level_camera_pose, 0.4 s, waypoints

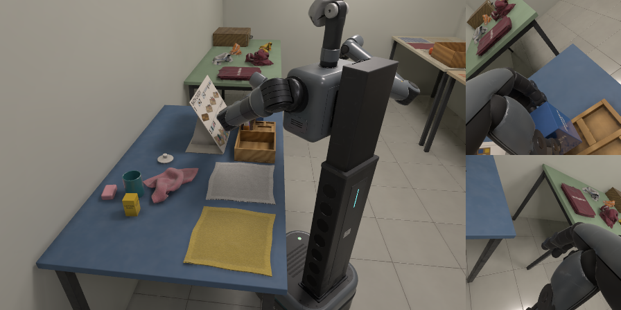R 521 524 1665, 0 100 0, -62 0 79, 96, tips 17 -13 122, 29 106 123, 6 107 125, -18 107 121. L 150 681 1608, 0 100 0, -11 0 -99, 38, tips 17 -18 123, 26 -72 125, 6 -72 124, -13 -42 57. Base. Camera 789, 0 52 85, 100 1 0
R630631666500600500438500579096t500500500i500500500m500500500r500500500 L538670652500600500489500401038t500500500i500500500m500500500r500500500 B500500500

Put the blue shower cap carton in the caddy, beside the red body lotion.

L537674652500600501489501401023t502487498i499508498m500506499r500499499
